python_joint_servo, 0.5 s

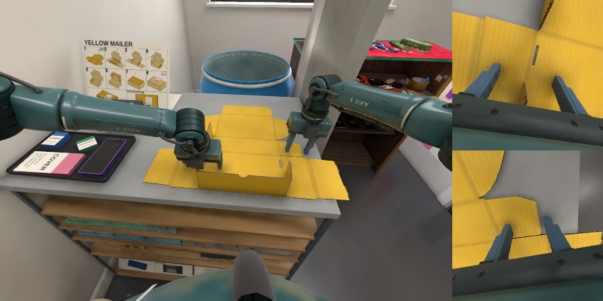R joints 87 22 -99 53 -81 78 -150, 605 -173 867, -1 9 -100, 0 -100 -9, 50. L joints 94 32 -111 104 -114 66 -99, 508 114 868, 38 0 -92, 1 -100 0, 84. Torso joints 365. Base. Head 6 43. Camera 110 8 1299, 73 7 -68, 10 -100 0
right.servo_j([1.519, 0.383, -1.728, 0.925, -1.418, 1.365, -2.622])
right.gripper.move(0.050)
left.servo_j([1.648, 0.560, -1.929, 1.820, -1.990, 1.153, -1.736])
left.gripper.move(0.084)
torso.move(0.365)
base.move(0.000, 0.000, 0.000)
head.move(0.100, 0.749)

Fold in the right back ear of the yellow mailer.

right.servo_j([1.508, 0.342, -1.731, 0.902, -1.426, 1.355, -2.601])
left.servo_j([1.628, 0.552, -1.944, 1.806, -2.016, 1.141, -1.722])
left.gripper.move(0.085)
torso.move(0.364)
base.move(0.000, 0.000, -0.001)
head.move(0.101, 0.750)
